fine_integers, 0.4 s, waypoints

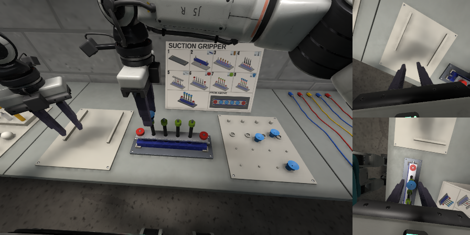R 415 102 161, 0 0 -100, 100 0 0, 48. L 396 377 99, 0 0 -100, 57 -82 0, 38. Base. Head 3 47. Camera 149 5 444, 68 4 -74, 6 -100 0
41532,10170,16058,22265,22161,17,4760,39619,37692,9859,-29961,-9424,3,3807,0,0,0,587,8264

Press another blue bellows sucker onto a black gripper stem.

41437,6919,18901,22280,22170,-17,4760,39603,37691,9891,-29961,-9426,3,3807,0,1,0,590,8264
